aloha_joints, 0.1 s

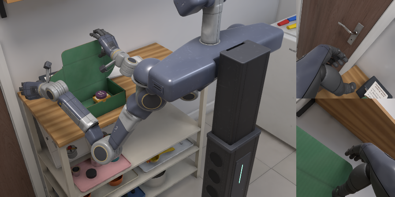R joints -23 43 -32 78 -66 -56 67, 629 107 279, 91 0 -40, 40 2 91, 90, tips 15 -6 125, 22 100 125, 4 99 125, -12 100 121, -28 99 105. L joints 53 38 -34 87 24 -48 72, 651 418 180, 80 -41 -44, -47 -88 -1, 55, tips 15 -12 124, 21 -81 125, 4 -81 125, -12 -83 122, -27 -84 109. Torso joints 577. Base. Camera -669 792 994, 65 -49 -58, -61 -79 -2
[0.924, 0.660, -0.597, 1.526, 0.424, -0.839, 1.254, 0.57, 0.015, -0.012, 0.124, 0.021, -0.081, 0.125, 0.004, -0.081, 0.125, -0.012, -0.083, 0.122, -0.027, -0.084, 0.109, -0.409, 0.756, -0.567, 1.370, -1.143, -0.974, 1.178, 0.94, 0.015, -0.006, 0.125, 0.022, 0.100, 0.125, 0.004, 0.099, 0.125, -0.012, 0.100, 0.121, -0.028, 0.099, 0.105, 0.577, 0.000, 0.000, 0.000]

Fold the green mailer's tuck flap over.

[0.891, 0.668, -0.581, 1.503, 0.387, -0.824, 1.308, 0.57, 0.015, -0.012, 0.124, 0.021, -0.082, 0.126, 0.004, -0.082, 0.125, -0.012, -0.083, 0.122, -0.027, -0.084, 0.109, -0.430, 0.768, -0.581, 1.306, -1.213, -0.976, 1.285, 0.93, 0.015, -0.005, 0.124, 0.021, 0.100, 0.125, 0.004, 0.098, 0.125, -0.012, 0.100, 0.121, -0.028, 0.100, 0.105, 0.577, 0.000, 0.000, 0.000]
